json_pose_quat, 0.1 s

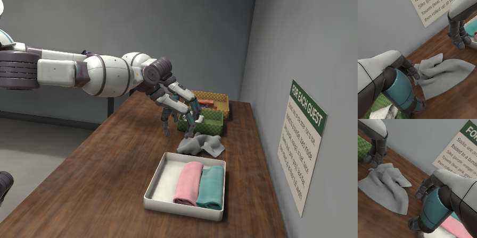R 1017 14 902, 10 0 -99, 99 4 10, 56, tips 21 20 153, 30 96 154, 6 96 154. L 1024 194 902, 10 -1 -99, -99 10 -10, 56, tips 21 -20 153, 30 -96 154, 6 -96 154. Base. Camera 1151 -1237 1402, -10 94 -33, 99 14 9
{"right": {"position": [1.017, 0.014, 0.902], "rotation": [0.039, 0.693, 0.719, 0.034], "gripper": 0.056, "thumb": [0.021, 0.020, 0.153], "index": [0.030, 0.096, 0.154], "middle": [0.006, 0.096, 0.154]}, "left": {"position": [1.024, 0.194, 0.902], "rotation": [0.036, -0.669, 0.742, -0.036], "gripper": 0.056, "thumb": [0.021, -0.020, 0.153], "index": [0.030, -0.096, 0.154], "middle": [0.006, -0.096, 0.154]}, "base": [0.000, 0.000, 0.000]}

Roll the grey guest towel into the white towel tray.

{"right": {"position": [1.020, 0.017, 0.898], "rotation": [0.043, 0.689, 0.722, 0.036], "gripper": 0.058, "thumb": [0.022, 0.018, 0.153], "index": [0.030, 0.098, 0.154], "middle": [0.006, 0.098, 0.154]}, "left": {"position": [1.028, 0.194, 0.897], "rotation": [0.036, -0.665, 0.745, -0.036], "gripper": 0.058, "thumb": [0.021, -0.018, 0.153], "index": [0.030, -0.098, 0.154], "middle": [0.006, -0.098, 0.154]}}
